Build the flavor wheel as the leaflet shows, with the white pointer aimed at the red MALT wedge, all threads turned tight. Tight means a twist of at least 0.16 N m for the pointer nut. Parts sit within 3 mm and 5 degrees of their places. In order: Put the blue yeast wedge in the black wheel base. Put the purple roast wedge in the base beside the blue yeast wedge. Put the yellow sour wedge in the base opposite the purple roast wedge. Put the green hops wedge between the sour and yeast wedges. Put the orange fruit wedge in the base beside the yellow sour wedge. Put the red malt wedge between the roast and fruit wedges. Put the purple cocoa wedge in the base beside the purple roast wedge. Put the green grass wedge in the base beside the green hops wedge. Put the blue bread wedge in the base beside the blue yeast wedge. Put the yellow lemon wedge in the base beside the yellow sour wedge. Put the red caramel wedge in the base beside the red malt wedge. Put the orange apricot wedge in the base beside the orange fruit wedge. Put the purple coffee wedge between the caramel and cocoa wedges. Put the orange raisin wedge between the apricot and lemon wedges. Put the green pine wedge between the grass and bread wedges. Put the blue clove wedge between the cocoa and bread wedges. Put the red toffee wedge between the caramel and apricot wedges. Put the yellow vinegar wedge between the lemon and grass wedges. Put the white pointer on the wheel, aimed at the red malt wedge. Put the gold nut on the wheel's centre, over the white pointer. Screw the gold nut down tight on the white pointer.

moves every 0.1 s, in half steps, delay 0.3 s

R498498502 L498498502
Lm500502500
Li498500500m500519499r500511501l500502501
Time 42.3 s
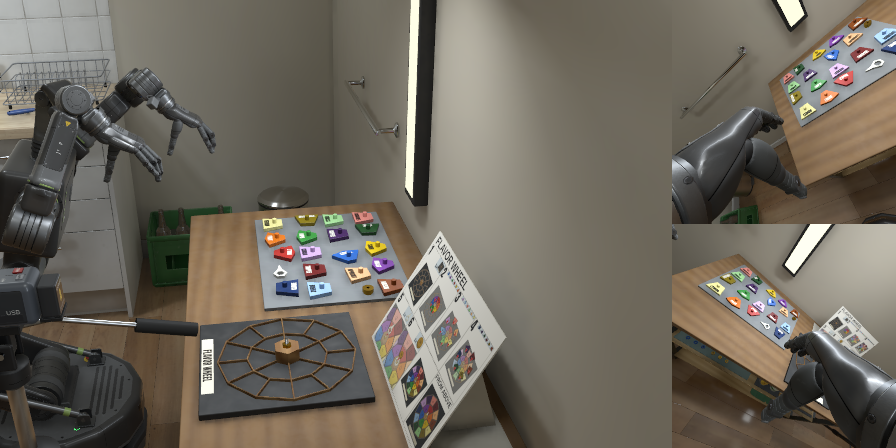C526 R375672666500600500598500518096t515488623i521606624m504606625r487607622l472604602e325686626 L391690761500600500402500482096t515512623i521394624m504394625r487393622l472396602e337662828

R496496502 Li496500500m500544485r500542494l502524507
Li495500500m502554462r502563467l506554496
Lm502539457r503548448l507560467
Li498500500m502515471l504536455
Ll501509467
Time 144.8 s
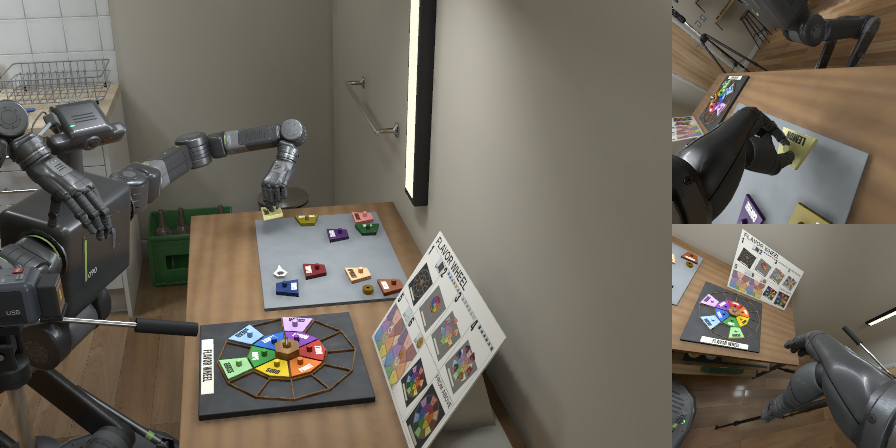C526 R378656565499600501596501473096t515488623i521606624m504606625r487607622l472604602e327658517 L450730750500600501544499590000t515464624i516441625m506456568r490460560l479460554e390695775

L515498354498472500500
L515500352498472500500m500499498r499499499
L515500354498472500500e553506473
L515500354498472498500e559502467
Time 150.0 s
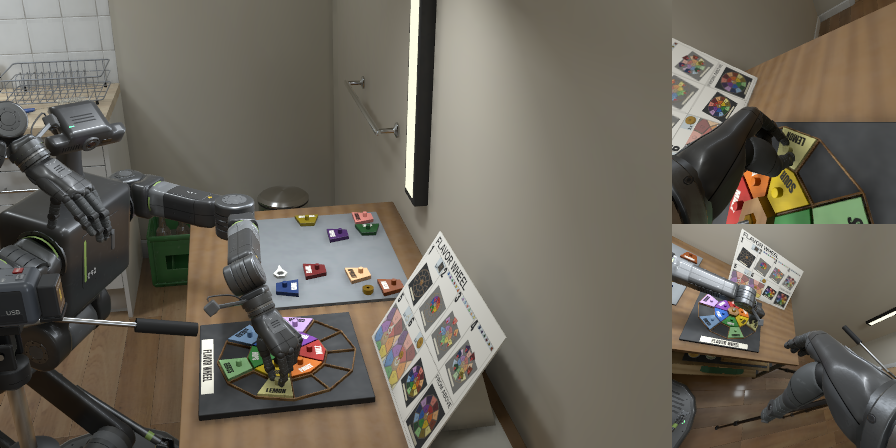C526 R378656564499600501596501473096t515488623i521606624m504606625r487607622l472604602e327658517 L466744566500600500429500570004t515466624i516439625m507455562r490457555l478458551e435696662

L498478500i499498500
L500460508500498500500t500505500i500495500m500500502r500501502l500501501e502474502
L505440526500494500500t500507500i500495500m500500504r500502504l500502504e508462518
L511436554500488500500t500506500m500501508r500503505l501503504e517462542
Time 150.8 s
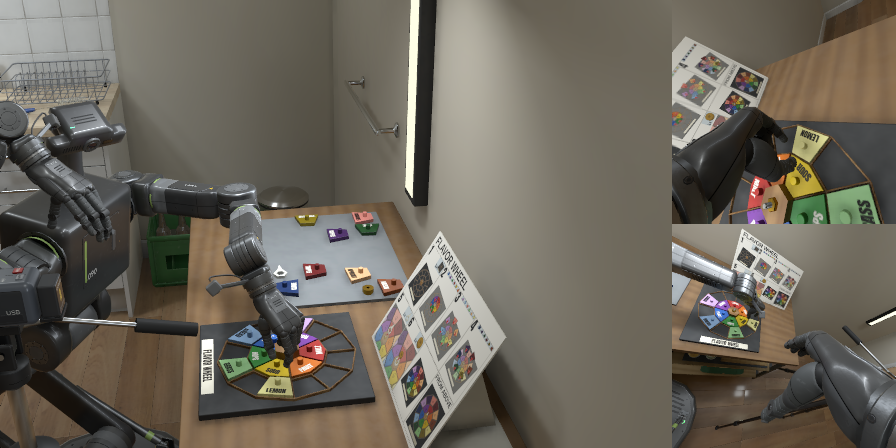C526 R378656564499600501596501473096t515488623i521606624m504606625r487607622l472604602e327658518 L467733572500600500425500567016t515474624i515431625m507456569r490460560l478461555e436690666

L533498645500464502500r500500502l500500502e512496614
L531500643502464502500e504498608
L531500645502464500500r500501501e498498606
L533500643502464500500e490498606
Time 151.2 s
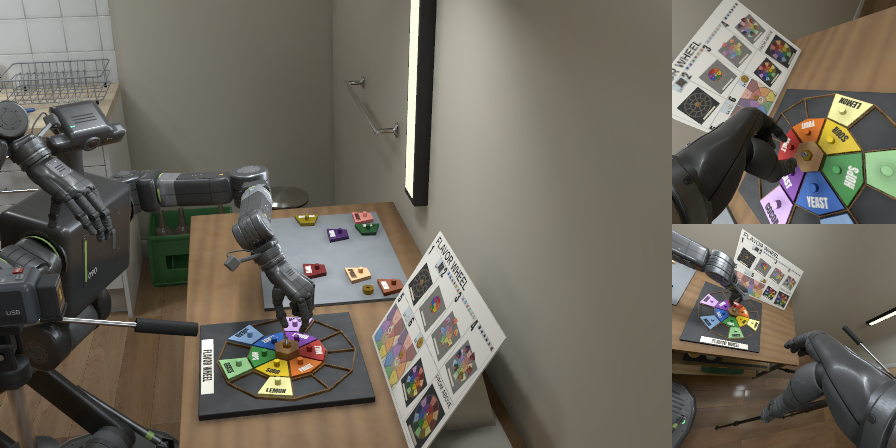C526 R378656564499600501596501473096t515488623i521606624m504606625r487607622l472604602e327658518 L474730598500600499412500548016t515475624i515431625m507457573r490459564l478461559e442687687

L533500643502464500500
L533498645502464502500
L531500645500466502500
L531500643500466500500e468500593
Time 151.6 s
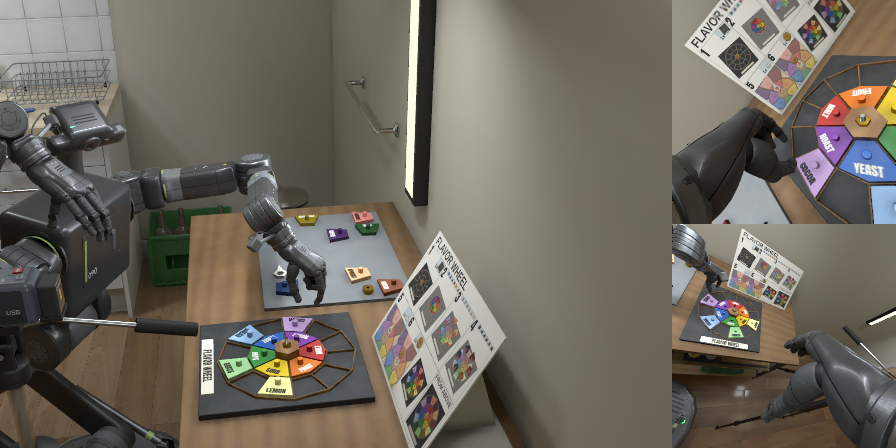C526 R378656564499600501596501473096t515488623i521606624m504606625r487607622l472604602e327658517 L481731629500600500403500522017t515475624i515431625m507456574r490460566l478461560e441687713

L531500641502464500500
L531496641502464500500
L531496643500464500500
L531498643500466500500e458506571
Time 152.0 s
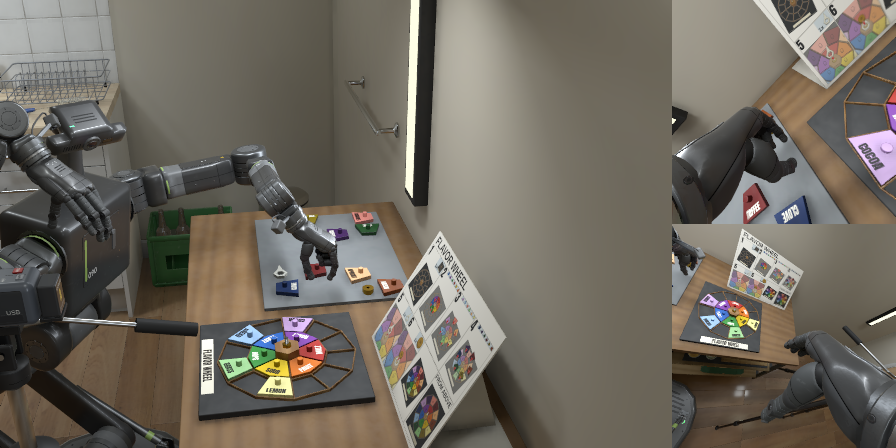C526 R378656564499600501596501473096t515488623i521606624m504606625r487607622l472604602e327658517 L487731654500600499400500502017t515475624i515431625m507456574r490460566l478461560e437688728

L531500641502466500500e457500563
L531498641502464500500
L533496641500464500500
L531498643500464500500
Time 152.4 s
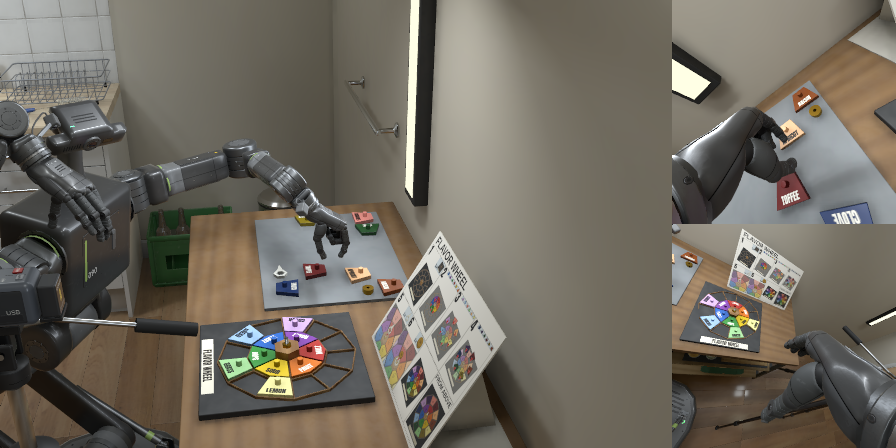C526 R378656564499600501596501473096t515488623i521606624m504606625r487607622l472604602e327658517 L494731681500600499402500478017t515475624i515431625m507456574r490460566l478461560e429689743

L531498639500466500500
L531498641502464500500e477500525
L531498639502464500500e480496518
L531498639502466500500e484498514
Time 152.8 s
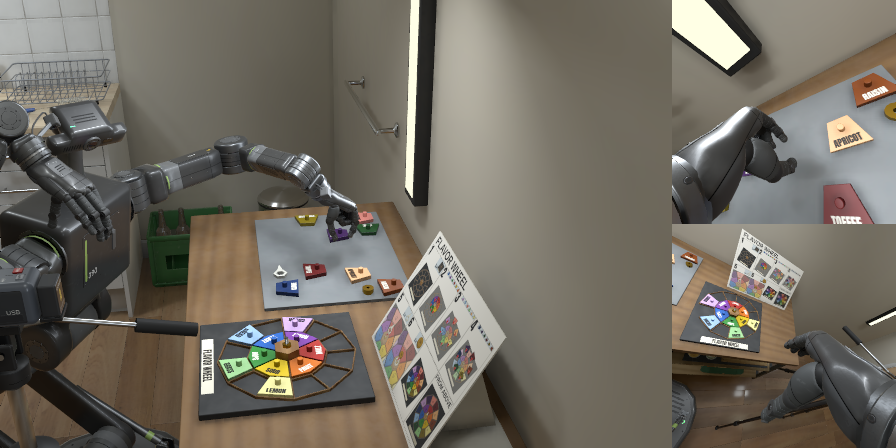C526 R378656564499600501596501473096t515488623i521606624m504606625r487607622l472604602e327658517 L501731713500600499412499453017t515475624i515431625m507456574r490460566l478461560e420691754

L531498639500466500500e494500506
L531500641500464498500e502500500
L531498639502464498500
L529506633502466498500
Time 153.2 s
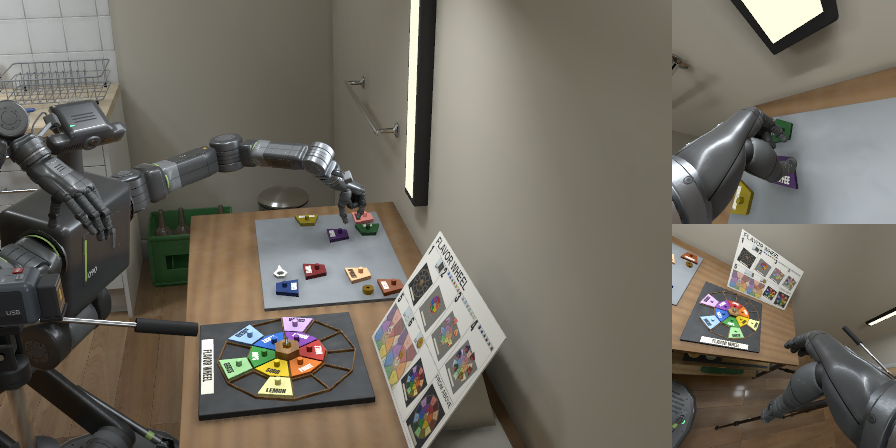C526 R378656564499600501596501473096t515488623i521606624m504606625r487607622l472604602e327658517 L507731737499600500424499435017t515475624i515431625m507456574r490460566l478461560e418690757

L527518617502470500500
L520530590502478500500
L513532550502488498500
L506524520502494498500
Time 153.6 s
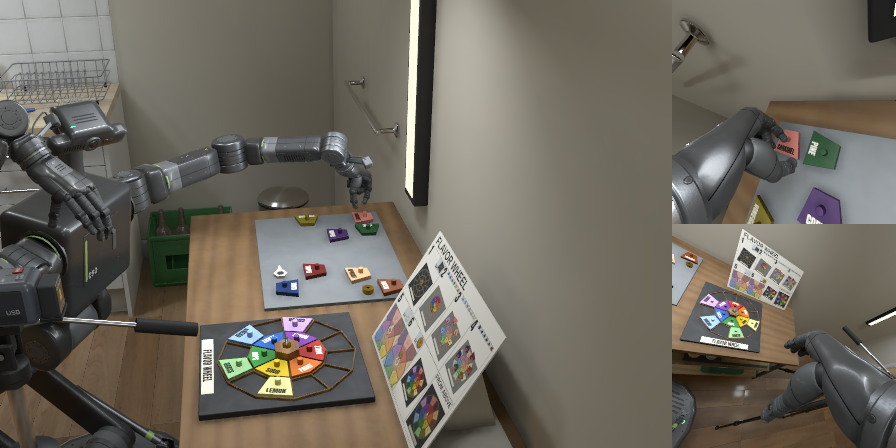C526 R378656564499600501596501473096t515488623i521606624m504606625r487607622l472604602e327658517 L513732764499600499441499419017t515475624i515431625m507456574r490460566l478461560e419691756

L502510504
hold
hold
L498498498
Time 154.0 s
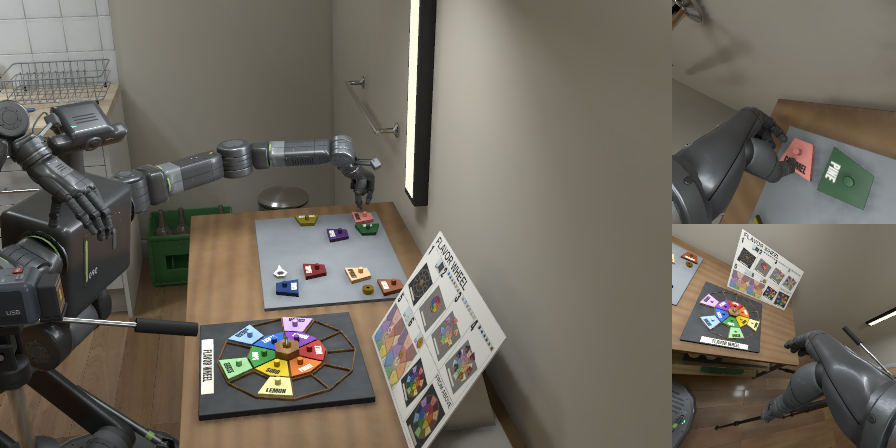C526 R378656564499600501596501473096t515488623i521606624m504606625r487607622l472604602e327658517 L516738774499600499448499415017t515475624i515431625m507456574r490460566l478461560e423693752

Lt500499500i500501500
L500506498t500497500i500503500
L502514498t500499500i500501500
L502522496t500496500i500505500
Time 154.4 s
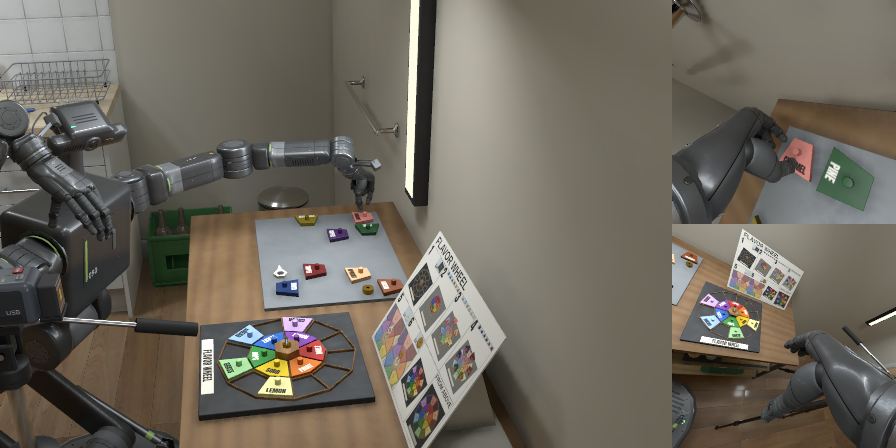C526 R378656564499600501596501473096t515488623i521606624m504606625r487607622l472604602e327658517 L516738774500600500448500415016t515475624i515431625m507456574r490460566l478461560e423693752

L500524498t500496500
L498522498t500496500i500505500
L498516498t500496500i500505500
L498508498t500496500i501505500
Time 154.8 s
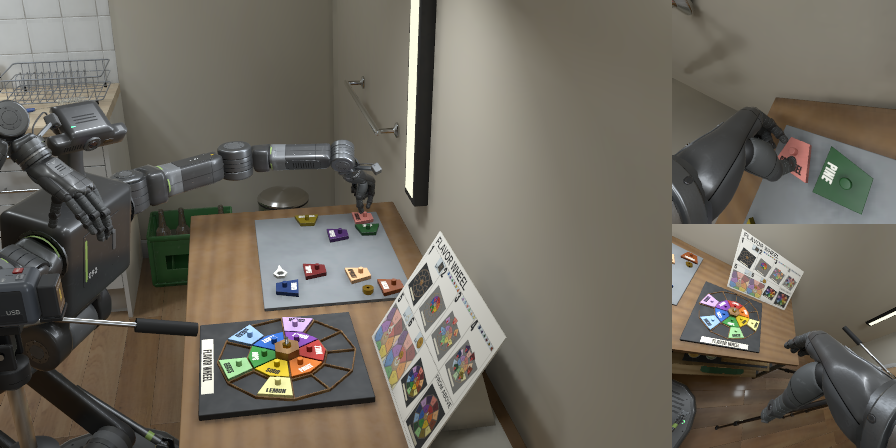C526 R378656564499600501596501473096t515488623i521606624m504606625r487607622l472604602e327658517 L516742774500600500448500415011t515472624i515435625m507456574r490460566l478461560e424694751

L498502500t500496500i501505500
Lt500496500i501505500
Lt500499499i500502499
Lt500495498i500506497m500500499r500500499l501500499
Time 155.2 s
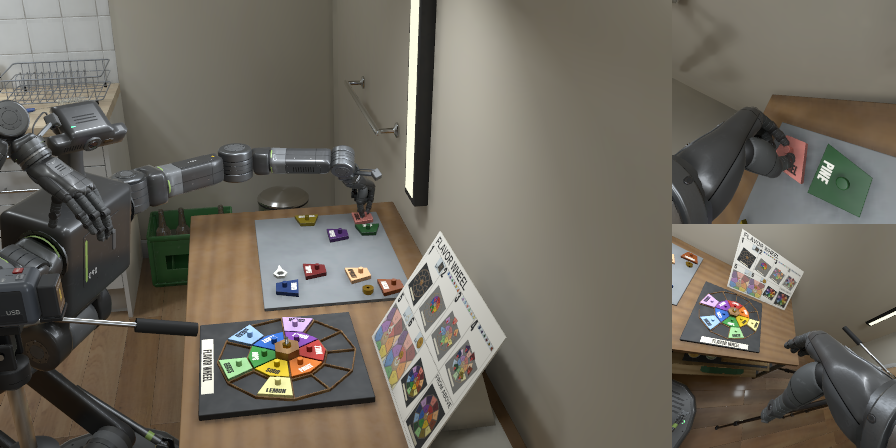C526 R378656564499600501596501473096t515488623i521606624m504606625r487607622l472604602e327658517 L516745773500600500448500415004t515467624i516440626m507456574r490460566l478461560e423696751

Lt500490497i501510496m500500497r500500497l501500497
Lt501489497i502511497
Lm500500497r500500497l501500497
Lm500500497r500500497
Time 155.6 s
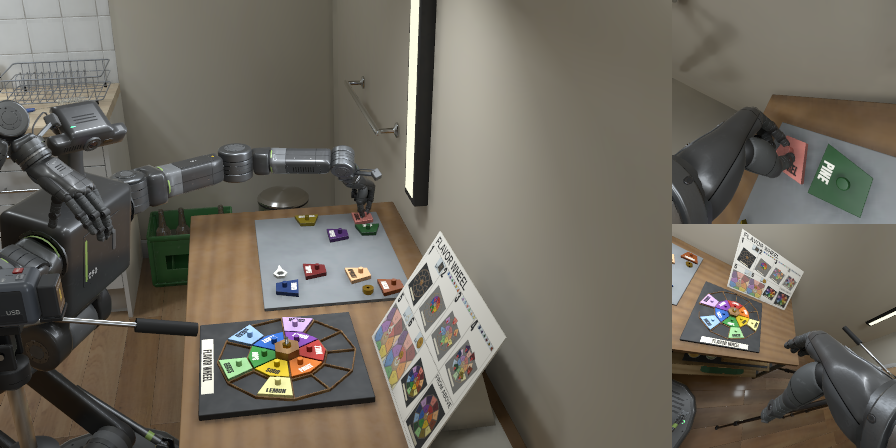C526 R378656564499600501596501473096t515488623i521606624m504606625r487607622l472604602e327658517 L516745774500600500448500415002t515466624i516442625m507456573r490460565l479461559e423696751

L498498496m500500497r500500497l500500498
Lm500500497r500500497l500500498
L498498496
Lm500500497r500499497l500499498
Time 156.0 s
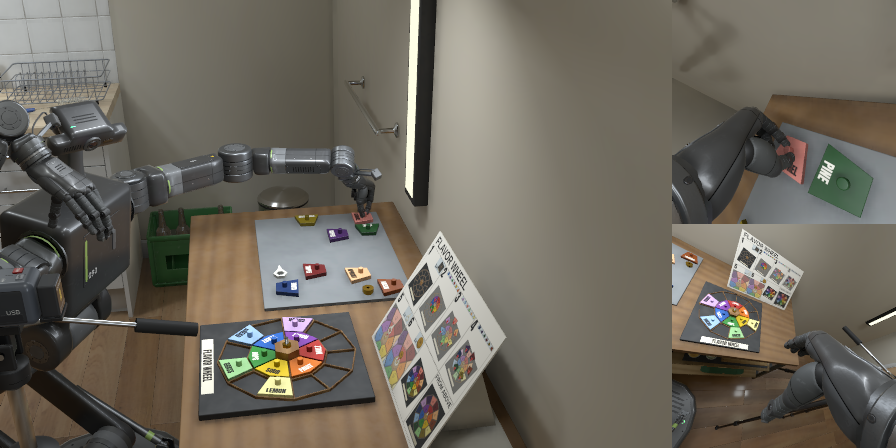C526 R378656564499600501596501473096t515488623i521606624m504606625r487607622l472604602e327658517 L516745773500600500448500415002t515466624i516443626m507456569r490460561l479461555e423696751

hold
Lm500500497l500499498
L498492498
L498478498m500499498r499499499l500499499
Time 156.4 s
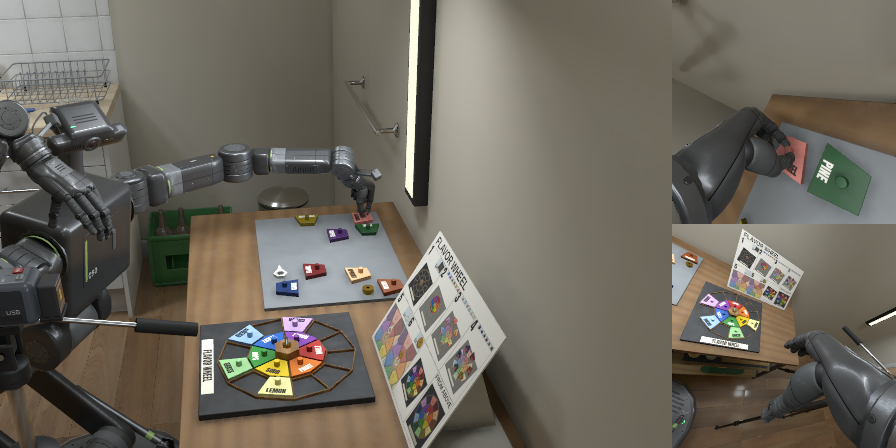C526 R378656564499600501596501473096t515488623i521606624m504606625r487607622l472604602e327658517 L516745773500600500448500415002t515466624i516443626m507456566r490460558l479460553e423696751

L498458494500502498500
L496440482500510498500e490474510
L489438460500524500500r500498499e476474523
L485452432500542500500e467482533
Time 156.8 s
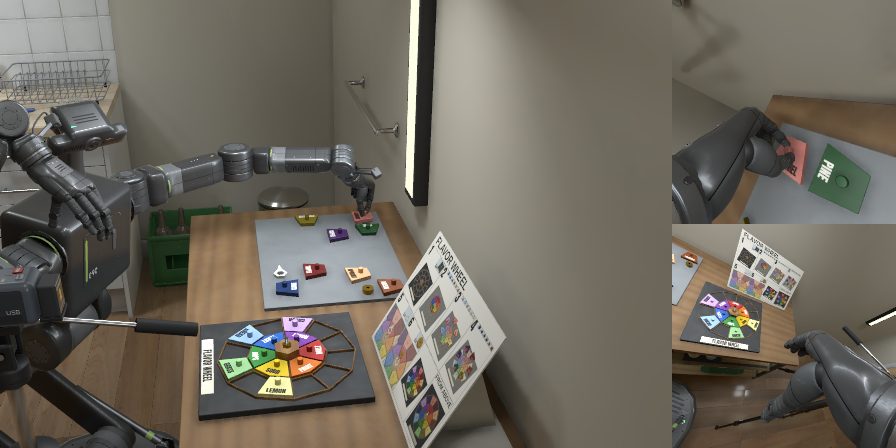C526 R378656564499600501596501473096t515488623i521606624m504606625r487607622l472604602e327658517 L516742773500600500448500415002t515466624i516443626m507455563r490459556l478459551e423695752

L480474410500556500500
L480484394500564500500
L478494392500566500500
L478498388500568500500
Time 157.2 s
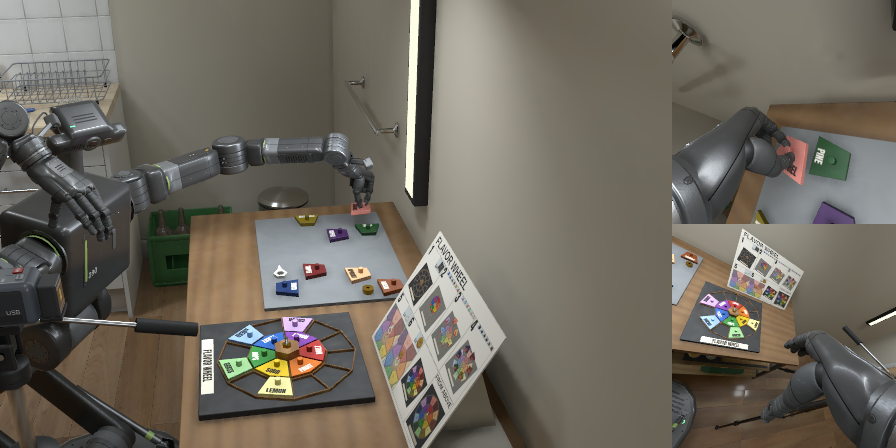C526 R378656564499600501596501473096t515488623i521606624m504606625r487607622l472604602e327658517 L514733764500600500432500427002t515466624i516443626m507455563r490457556l478459551e420691755

L478498388498568500500
L478498388498568502500
L478498388498568502500e496498502
L480498388500566500500e506496496
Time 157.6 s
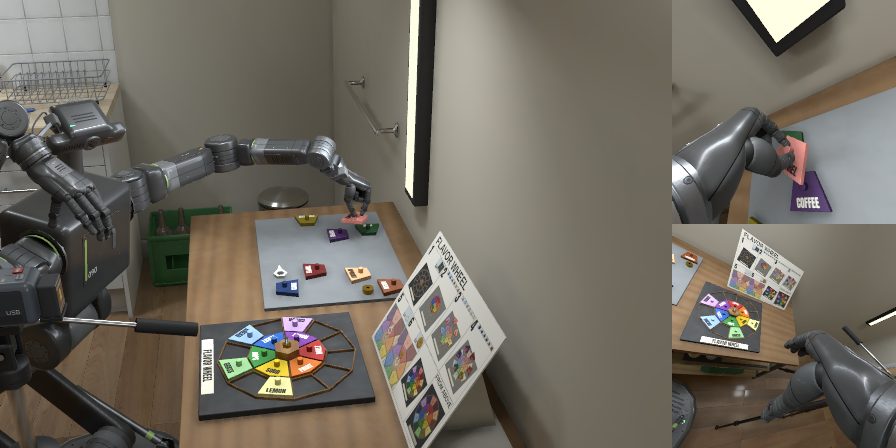C526 R378656564499600501596501473096t515488623i521606624m504606625r487607622l472604602e327658517 L510732743501600501407501463002t515466624i516443626m507455563r490457556l478459551e413692761

L480496388498568500500e510498492
L480498388498568500500e518502486
L480496390498568500500
L478498390500566500500
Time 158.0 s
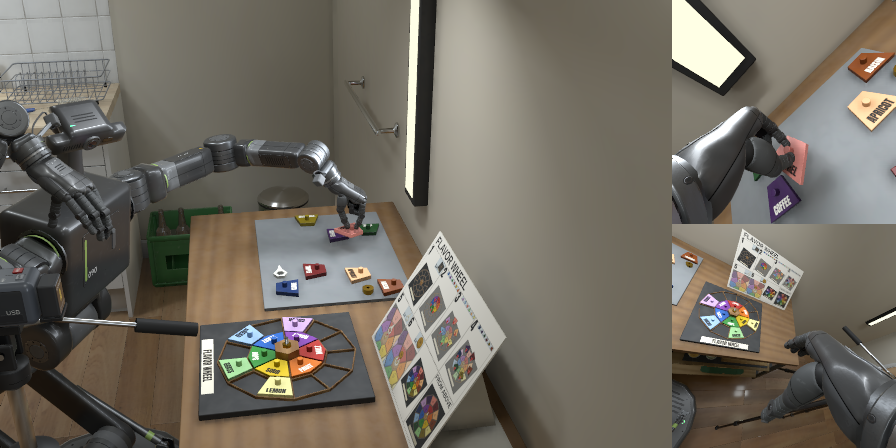C526 R378656564499600501596501473096t515488623i521606624m504606625r487607622l472604602e327658517 L506732721500600501400500508002t515466624i516443626m507455563r490457556l478459551e413692762

L478500390500566500500
L478498388498568500500
L480498388498568500500
L480498390498566500500e545502447
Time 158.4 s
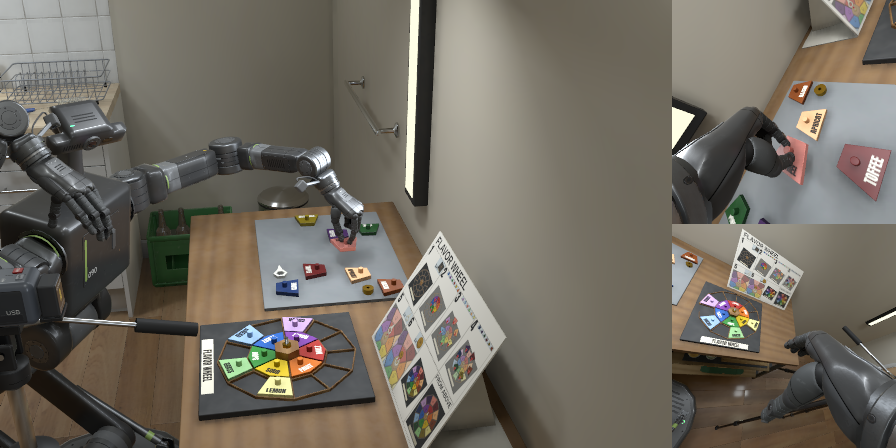C526 R378656564499600501596501473096t515488623i521606624m504606625r487607622l472604602e327658517 L502732700500600501414500551002t515466624i516443626m507455563r490457556l478459551e417693758

L478498390500566500500e551500437
L478496392500566500500e550502429
L478496392500568500500e550508419
L478496392500568500500e548506409
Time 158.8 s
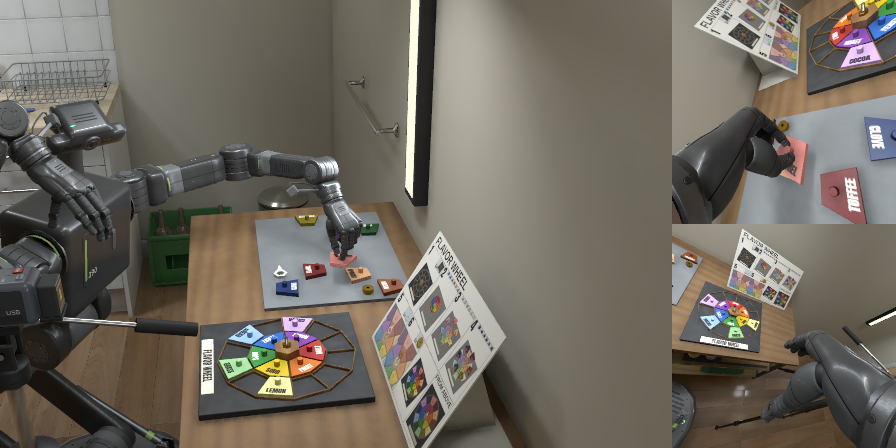C526 R378656564499600501596501473096t515488623i521606624m504606625r487607622l472604602e327658517 L498732678500600500446500584002t515466624i516443626m507455563r490457556l478459551e425694749

L478500392500566500500t502489496e546506399
L480498396498562500500e540502395
L480496408498556500500
L485496432500542500500
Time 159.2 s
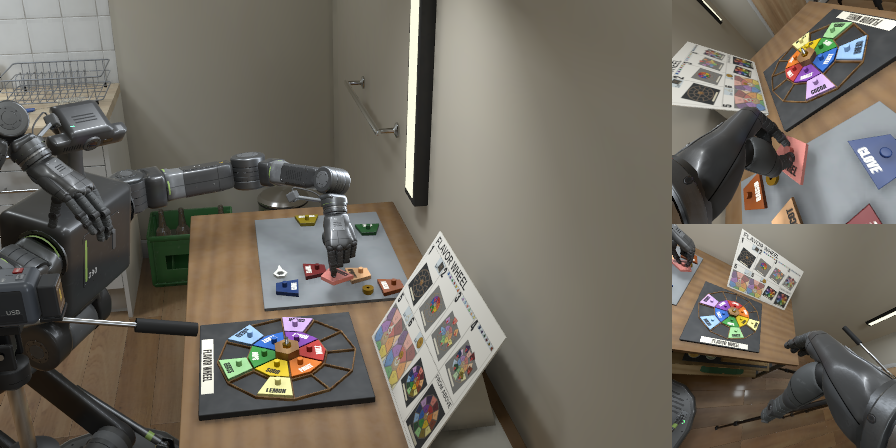C526 R378656564499600501596501473096t515488623i521606624m504606625r487607622l472604602e327658517 L493732656500600500489500599002t515466624i516443626m507455563r490457556l478459551e435695733

L489496458500528498500
hold
L498498498
hold
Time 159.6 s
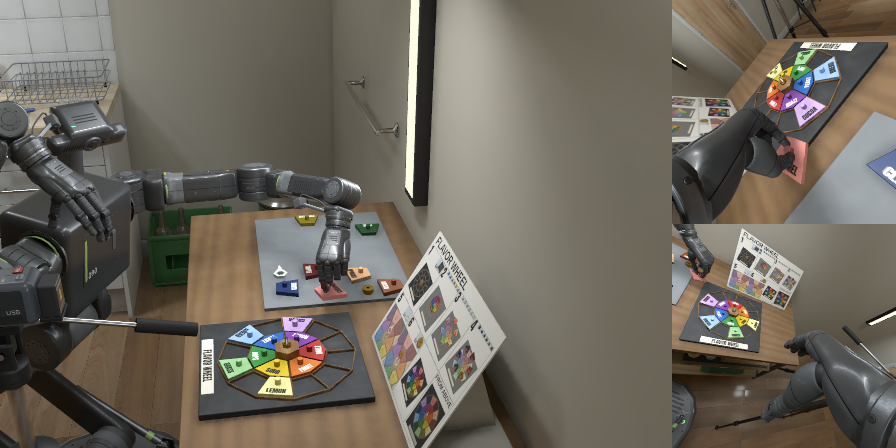C526 R378656564499600501596501473096t515488623i521606624m504606625r487607622l472604602e327658517 L490732640500600500522500597002t516465624i516443626m507455563r490457556l478459551e441695714

hold
hold
hold
hold
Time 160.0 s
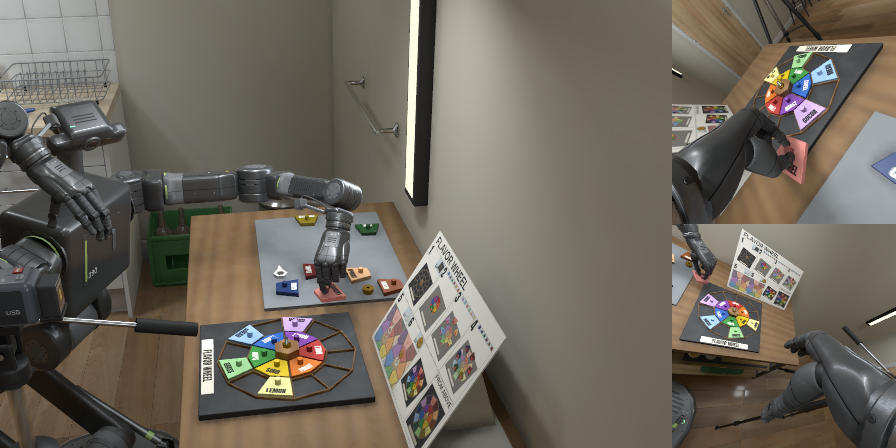C526 R378656564499600501596501473096t515488623i521606624m504606625r487607622l472604602e327658517 L490732638500600500526500597002t516465624i516443626m507455563r490457556l478459551e442695711

L498498504
hold
hold
hold
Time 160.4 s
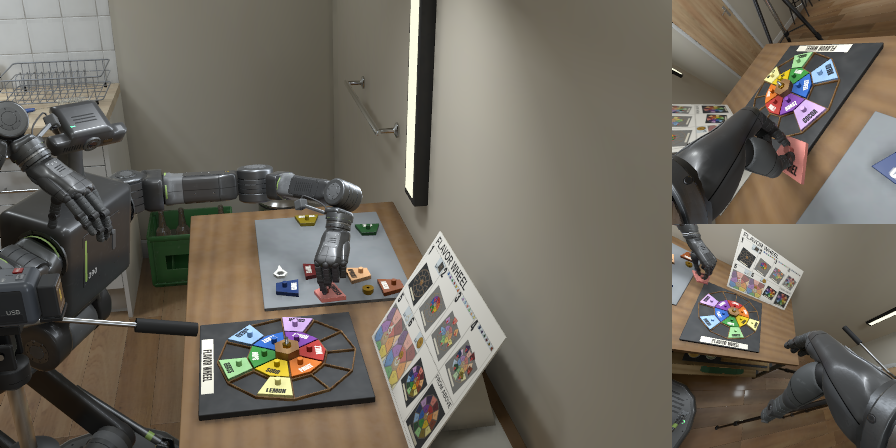C526 R378656564499600501596501473096t515488623i521606624m504606625r487607622l472604602e327658517 L490732638500600500526500597002t516465624i516443626m507455563r490457556l478459551e442695711

B501498500
B505489500
B512475500
B518461500
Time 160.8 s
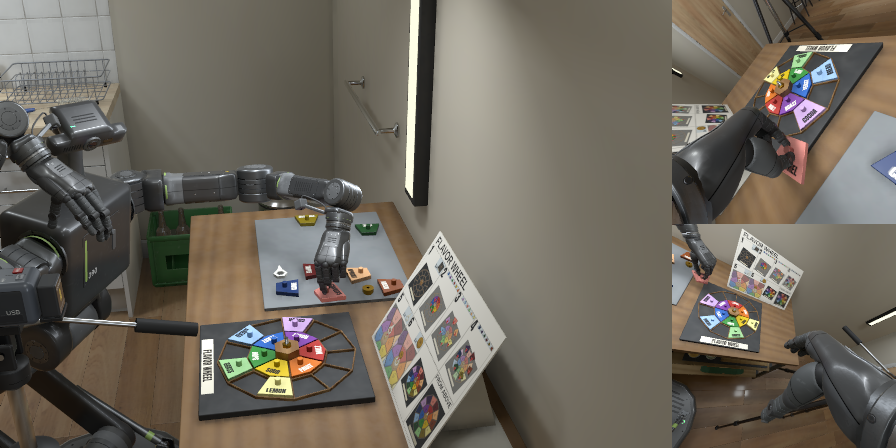C526 R378656564499600501596501473096t515488623i521606624m504606625r487607622l472604602e327658517 L490732639500600500526500597002t516465624i516443626m507455563r490457556l478459551e442695711

B522452500
B523449500
B522451501
L500498508500500500500t501490497i501510496 B518460501
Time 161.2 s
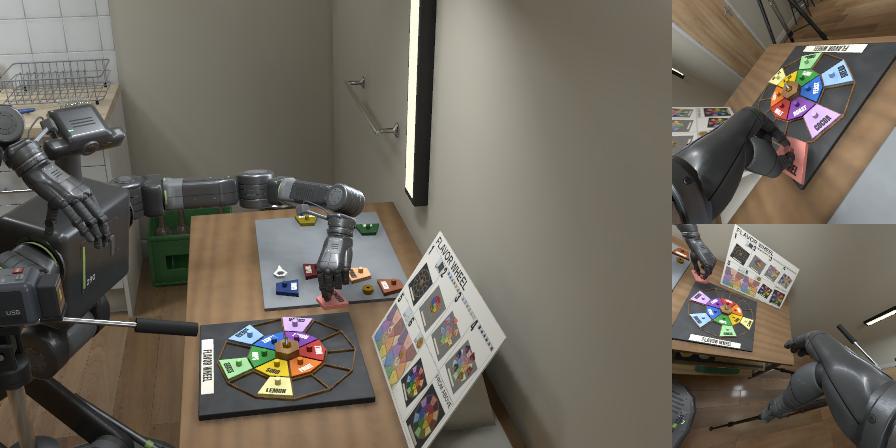C526 R381656548499600501596501473096t515488623i521606624m504606625r487607622l472604602e329659502 L492732623500600500526500597002t516465624i516443626m507455563r490457556l478459551e445695695

L498496510 B512473500
B506487500
hold
hold
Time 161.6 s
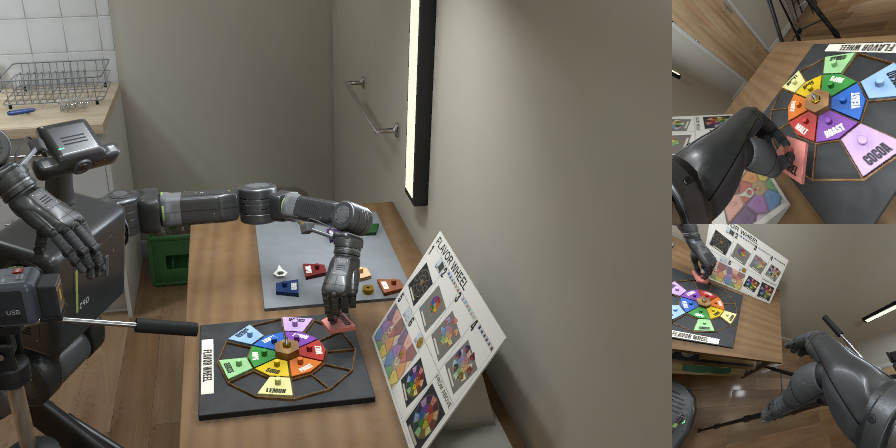C526 R384656528499600501596501473096t515488623i521606624m504606625r487607622l472604602e333658483 L495733604500600501526499597002t516465624i516443625m507455563r490457556l478459551e447695677

hold
hold
hold
hold
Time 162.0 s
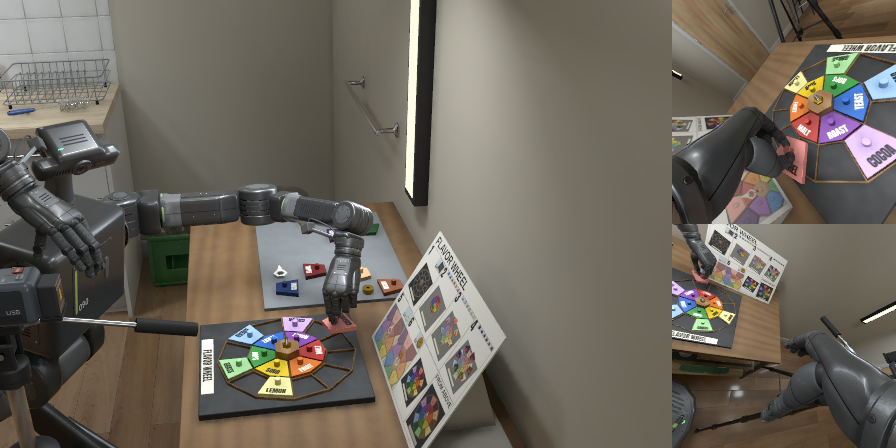C526 R384656530499600500596501474096t515488623i521606624m504606625r487607622l472604602e333658483 L495732605500600500526500597002t516465624i516443625m507455563r490457556l478459551e447695677

hold
hold
L496508504502504494500
L492520502504508490500
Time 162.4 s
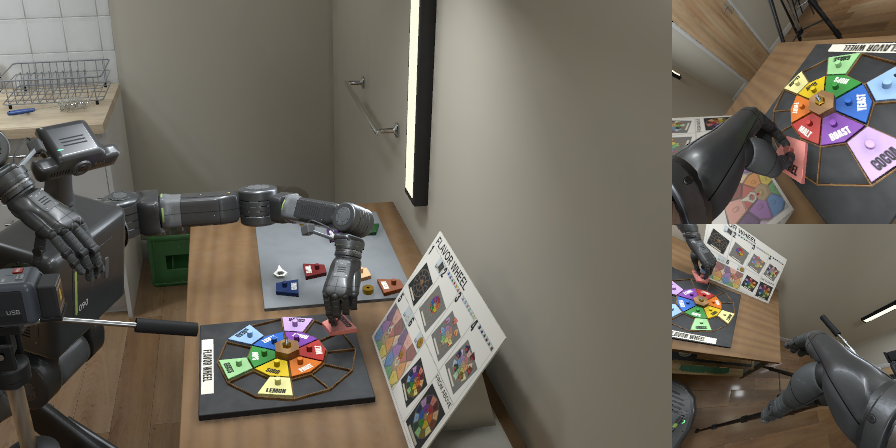C526 R384656529499600501596501473096t515488623i521606624m504606625r487607622l472604602e333658482 L495732604500600500526500597002t516465624i516443625m507455563r490457556l478459551e447695676

L492534502504508492500
L494536502502504496500
L496536502504502494500
L494528500504502492500
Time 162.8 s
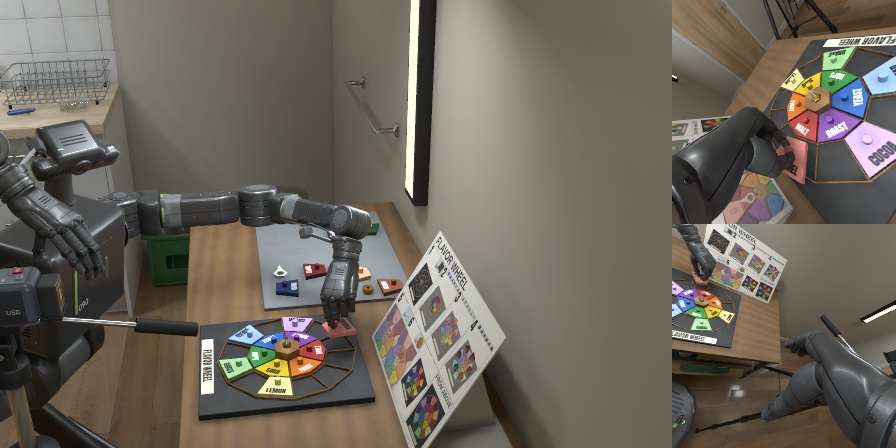C526 R384656529499600501596501473096t515488623i521606624m504606625r487607622l472604602e333658482 L495735604505600502529497596002t516465624i516443625m507455563r490457556l478459551e447696677

R498498502 L490518498
L490508498498500502500t500493498i501508497
L496504502494498510500t500498499i500503499
L502506504492500516500t500501500i500499500
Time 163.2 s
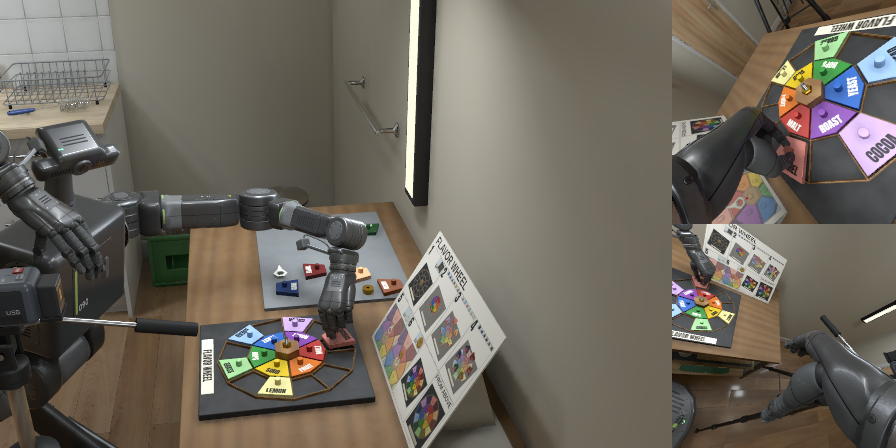C526 R384656529499600501596501473096t515488623i521606624m504606625r487607622l472604602e333658482 L494742604509600504530494595002t516465624i516443625m507455563r490457556l478459551e447699679

L504506504494500514500t500501500i500499500
Lt501501500i500498500
Lt501502500i500498500
hold
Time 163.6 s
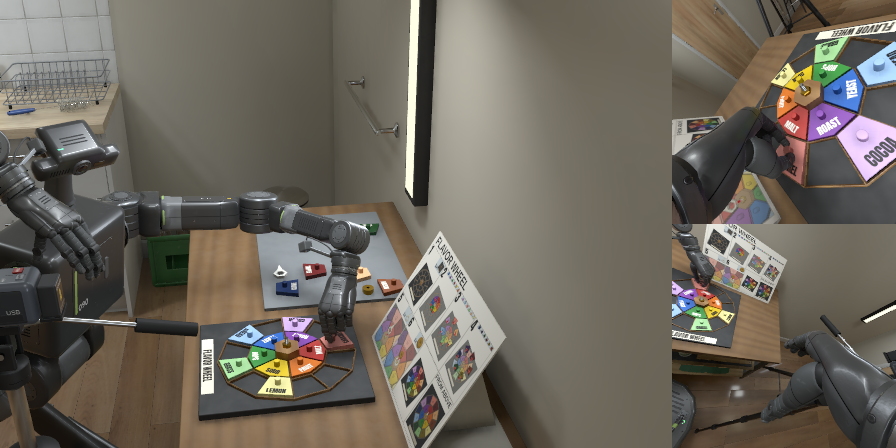C526 R384656529499600501596501473096t515488623i521606624m504606625r487607622l472604602e333658482 L494743604501600500530499595004t515467624i516441625m507455563r490457556l478459551e447701678

Lt500501500
L500492502t499500500i499498500m500501505r500502504l500500503
L500480502m500501504l500501503
L500468510500498498500t499505500i499493500m499501507r500503504
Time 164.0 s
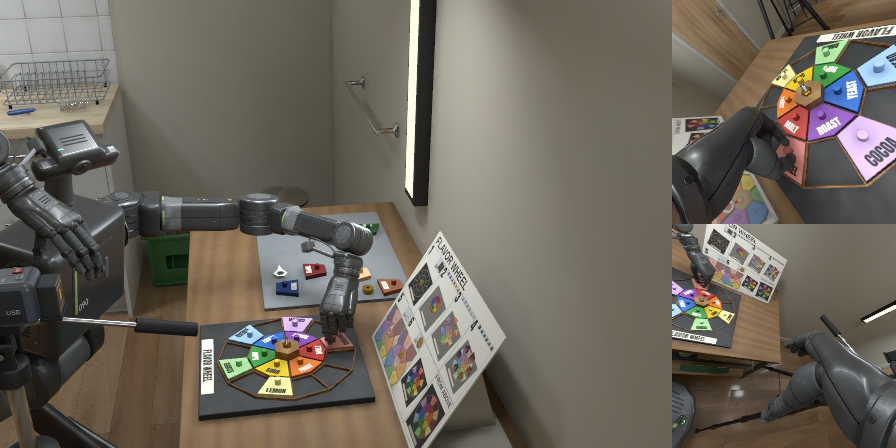C526 R384656529499600501596501473096t515488623i521606624m504606625r487607622l472604602e333658482 L494744604500600500530500595007t516469624i516439625m507455563r490457556l478459551e447701676

L503462526500496498500t500506500m499500504r500501505l501502505
L509468556500490500500m500499504e491482542
L516480588498484500500i500498500m500500502r500499503l500500503e485488564
L522492616500478500500m500500502r500500502l500500502e474496583
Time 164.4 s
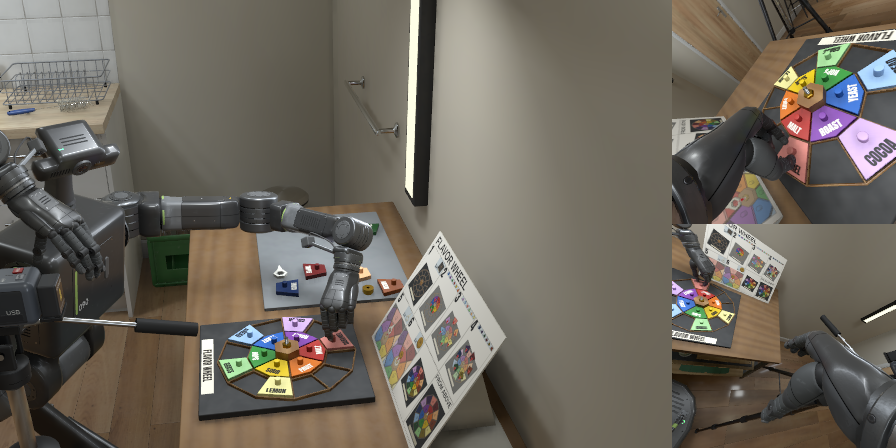C526 R384656529499600501596501473096t515488623i521606624m504606625r487607622l472604602e333658482 L494739606500600500529500596013t515473624i515433625m506456570r490460561l478460555e447699678

L523498628500476500500m500500502r500500502e472502583
L523498632500474500500m500500502e470500579
L525500631500474500500e468500571
L525498629500474500500e469498561
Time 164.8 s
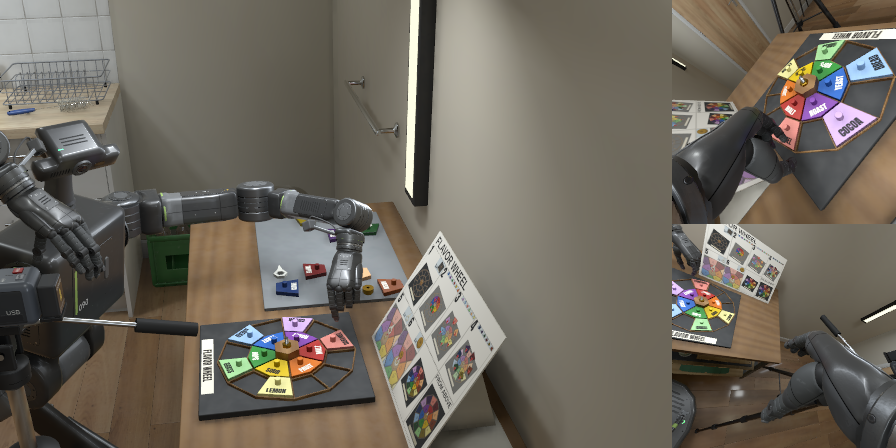C526 R384656529499600501596501473096t515488623i521606624m504606625r487607622l472604602e333658482 L498737625501600500516500599016t515475624i515431625m506456572r490460565l478461559e443698692

L523498628500476502500m500500501e471498551
L523498628500476500500e473498545
L525498629500474500500e475496539
L525498625500476500500
